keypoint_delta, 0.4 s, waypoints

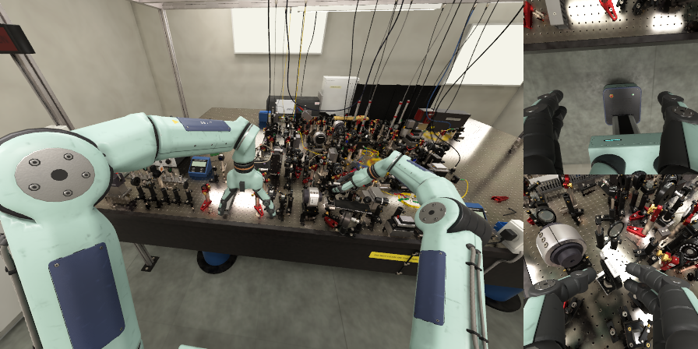R 396 595 750, -47 76 44, 69 0 73, 47, tips 0 -36 176, 15 34 178, -15 34 178. L -53 479 470, 0 100 0, 99 0 -12, 152, tips 0 92 177, 15 -91 178, -15 -91 178. Camera 1626, 0 57 82, 100 0 0

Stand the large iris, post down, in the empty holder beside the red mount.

R500503500497500497503500504t500499500i500500500m500500500 L500500500
